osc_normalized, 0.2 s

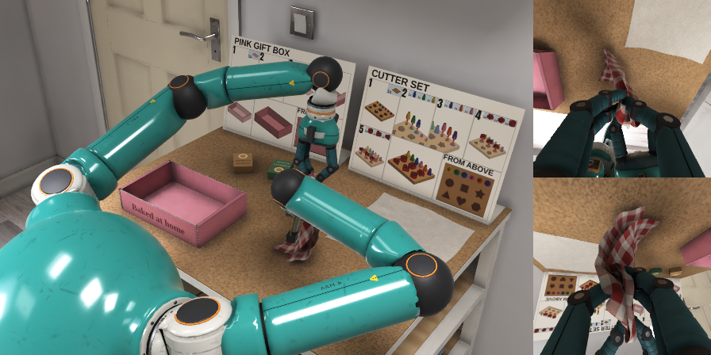R 526 0 145, 60 38 -70, -53 84 0, 0, tips 0 -7 146, 12 5 148, -12 5 147. L 564 32 203, -8 -2 -100, 30 -95 0, 0, tips 0 9 145, 12 -3 146, -12 -4 147. Base. Camera -226 -759 897, 54 65 -53, 77 -64 0

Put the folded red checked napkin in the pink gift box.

[-0.007, 0.014, 0.019, -0.004, 0.006, -0.007, 1.00, 0.000, 0.000, 0.000, 0.000, 0.000, 0.000, 0.000, 0.000, 0.000, -0.005, 0.016, 0.015, 0.000, 0.000, 0.000, 1.00, 0.000, 0.000, 0.000, 0.000, 0.000, 0.000, 0.000, 0.000, 0.000, 0.000, 0.000, 0.000]
